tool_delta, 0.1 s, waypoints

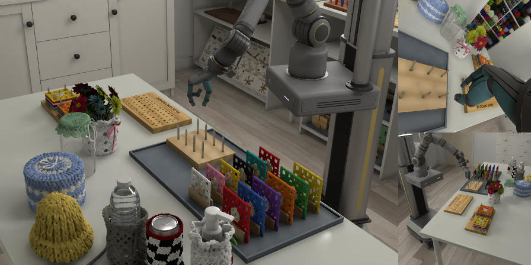R 8 695 1572, 0 100 0, -100 0 6, 10, tips 12 23 104, 13 55 106, 5 37 62. Base. Camera 828, 1 45 89, 100 -1 0

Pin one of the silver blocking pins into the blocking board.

R505502533500501499499t500500500i500500499m500500500
